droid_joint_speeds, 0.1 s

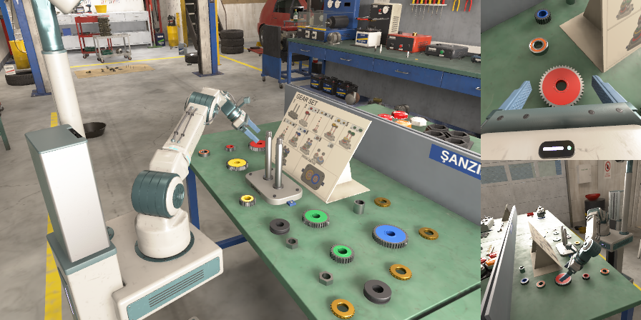R joints -35 66 13 43 -59 77 -78, 713 346 61, 50 -49 -71, -70 -71 0, 110. Torso joints 468. Base. Camera -276 -767 644, 56 70 -43, 77 -63 -2

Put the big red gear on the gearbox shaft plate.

[0.03, 0.12, -0.02, -0.07, -0.01, -0.08, 0.00, 0.00, 0.000, 0.000, 0.000, 0.00]
